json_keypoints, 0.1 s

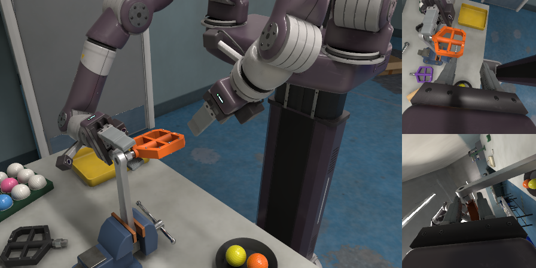R 530 18 252, 1 100 9, -25 9 -96, 37. L 413 104 313, 0 -64 -77, -100 0 0, 55. Base. Camera 816 496 614, -60 -62 -51, -72 69 1
{"right": {"points": [529.6, -101.9, 240.5, 537.6, 15.0, 278.9, 523.1, 20.2, 224.3]}, "left": {"points": [413.4, 181.5, 405.1, 375.5, 104.2, 313.4, 450.8, 104.3, 313.1]}, "base": [0.0, 0.0, 0.000]}

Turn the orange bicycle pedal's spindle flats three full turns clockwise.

{"right": {"points": [530.0, -93.9, 293.4, 536.4, 28.6, 280.1, 521.9, 10.6, 228.4]}, "left": {"points": [412.6, 181.1, 405.7, 375.0, 103.8, 313.9, 450.3, 104.0, 313.7]}}
